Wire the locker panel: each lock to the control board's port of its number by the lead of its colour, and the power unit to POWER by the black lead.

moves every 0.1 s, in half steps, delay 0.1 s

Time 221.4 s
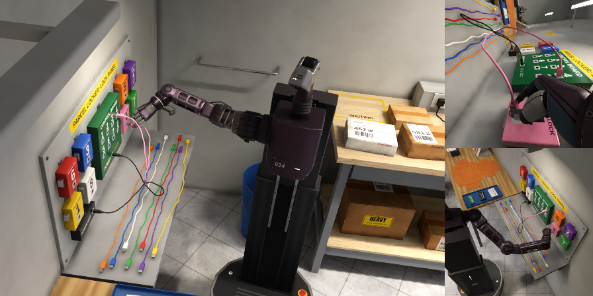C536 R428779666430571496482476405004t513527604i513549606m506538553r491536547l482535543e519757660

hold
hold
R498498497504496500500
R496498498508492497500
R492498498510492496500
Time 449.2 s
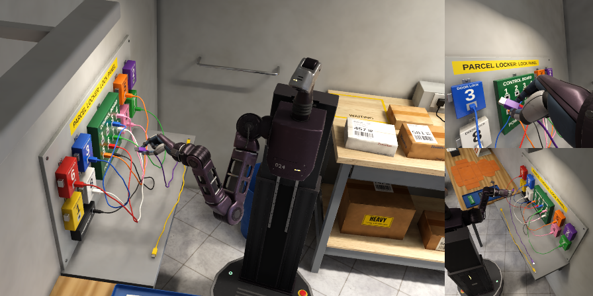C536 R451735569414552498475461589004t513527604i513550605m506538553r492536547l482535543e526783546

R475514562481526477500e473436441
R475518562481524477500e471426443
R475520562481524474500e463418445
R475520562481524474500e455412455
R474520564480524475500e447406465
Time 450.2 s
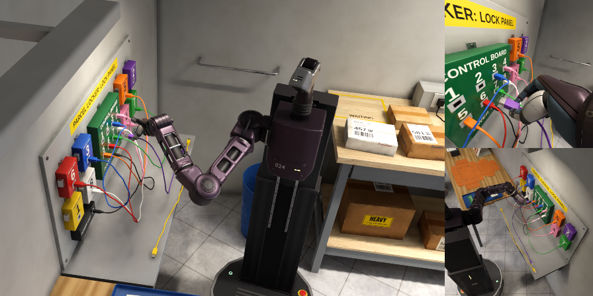C536 R436746600445584506507497600004t513527604i513550605m506538553r492536547l482535543e502742531

R458504524493508493500t502513496i503486495e456454520
R459502514t501509498i501491497e467468518
R466498507t501507498i501492497e478484514
R476498503t500506499i500493498e482496513
R487498501i501494498m500500501r500500501l500500501
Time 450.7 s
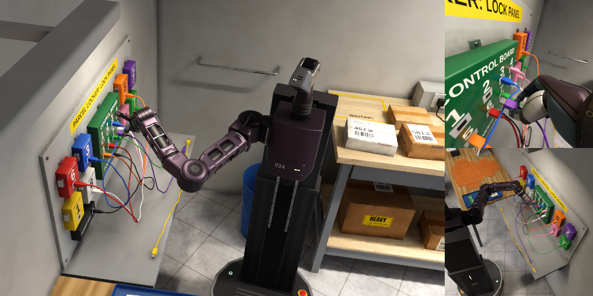C536 R426747604449586505510500599005t513526604i513550605m506538553r492536547l482535542e494735535

R496498500
Rt501506498m500500502r500499501l501500502
R503498501
hold
hold
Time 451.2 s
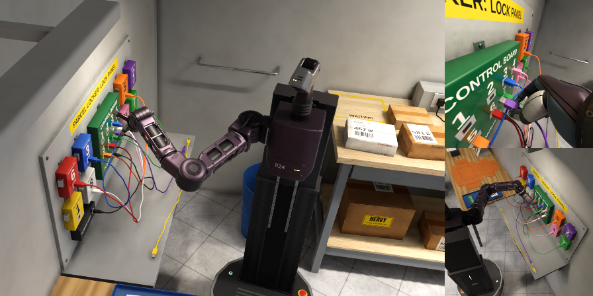C536 R425747604448586505510500599005t514526604i513550605m506537555r492535548l482535544e493735535

R496498500499500494500t500508498i501492498r500500501
R488496503498500485500t500509497m500500499r500501500l500500499e481468512
R482494504497500480500i501491497r500501499e472458520
R480494505497500483500m500500498e473462521
R482496504t501509497i502489496l500500499e480476517
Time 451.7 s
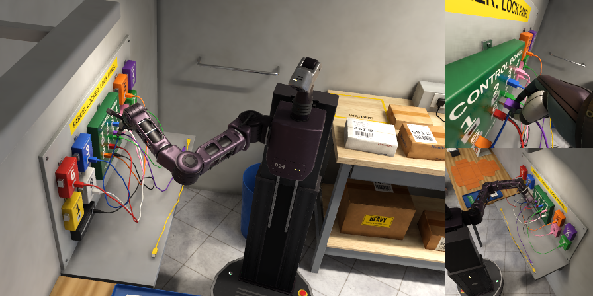C536 R422747604459591504510501599004t513527604i513550605m506537554r492536548l482535544e489728538

R487498501t501509498i502491497r500500499
R490498499500498500500
R493498500
R496500500500500500500t501511497i501489496
Rt502513496i502487495
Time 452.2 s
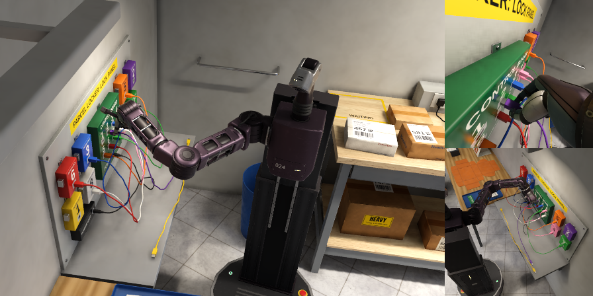C536 R420746604460592503510501599004t512527604i513550605m506537553r492536547l482535543e487727540

Rt503515495i502485494
Rt504517494i503483493
Rt504519493i503482492
Rt505527487i505473486
R497500499499500503500t506531485i507470483
R496500498501500506500t506531484
R493502497501500509500i507469482
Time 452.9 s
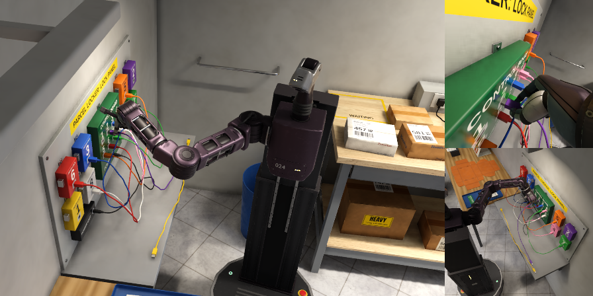C536 R419746604459591503510501599002t512528604i513549605m506537553r492536547l482535543e487727540

R492502495501498509500
R493502497501498509500
R493500497501500509500
R491502496501500509500
R488502496501498509500
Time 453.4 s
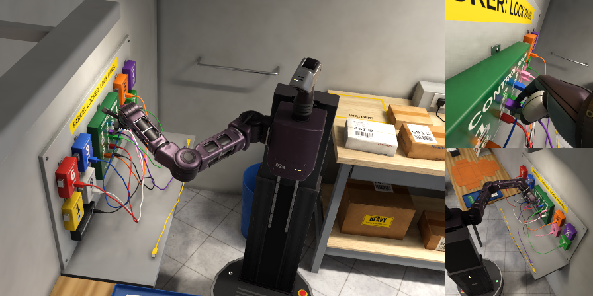C536 R418746604453588504511501599002t512529604i513550605m506537553r492536547l482535543e488729539

R490502495501498509500
R492502495t504516494i503483493
R499502498502500503500t501500500i500499500
R504502500t501497500i500502500
R512502500t501496500i500503500
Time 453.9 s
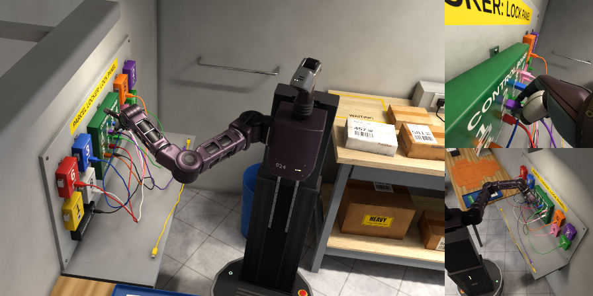C536 R418747604449586505511500599004t511528604i513552606m506537553r492536547l482535543e489730538

R519502500t501494500i500505499m500500502r500500501l500500501
R528500499t501495501m500498503r500499504l501498502
R523500500t501497501m500499506r500499503l500498504
R513500502502500499500r500499505l500499503
Ri500499500m500500505
